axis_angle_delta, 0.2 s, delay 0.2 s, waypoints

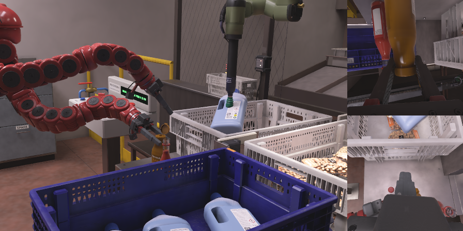R 790 180 247, 50 36 -79, 59 -81 0, 0. L 781 118 149, 82 -47 -34, 50 87 0, 37. Camera 1065 -1097 570, -19 95 -25, 98 20 2

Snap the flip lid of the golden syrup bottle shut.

right position: 0.0 0.0 -0.6; rotation: 0.35 0.89 0.31 0.4; gripper: 0.0
left position: 0.0 0.0 0.0; rotation: 0.15 0.96 0.23 0.1; gripper: 3.4
